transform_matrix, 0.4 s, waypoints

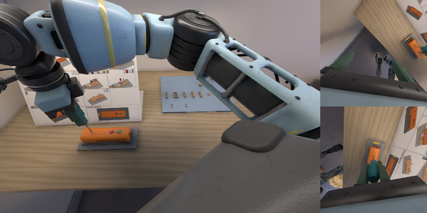R 514 29 139, 0 0 -100, 100 -10 0, 25. L 469 288 265, 0 0 -100, 0 -100 0, 110. Base. Head -34 48. Camera 219 -45 410, 55 -38 -74, -56 -83 0
right matrix: 0.096 0.995 0.000 0.514 0.995 -0.096 0.000 0.029 0.000 0.000 -1.000 0.139; gripper: 0.025
left matrix: 1.000 0.000 -0.001 0.469 0.000 -1.000 0.000 0.288 -0.001 0.000 -1.000 0.265; gripper: 0.110
base: 0.000 0.000 0.000
head: -0.599 0.840

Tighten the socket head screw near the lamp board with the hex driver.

right matrix: 0.819 0.573 -0.001 0.514 0.573 -0.819 -0.001 0.029 -0.001 0.001 -1.000 0.139; gripper: 0.000
left matrix: 1.000 0.000 -0.001 0.469 0.000 -1.000 -0.001 0.289 -0.001 0.001 -1.000 0.265
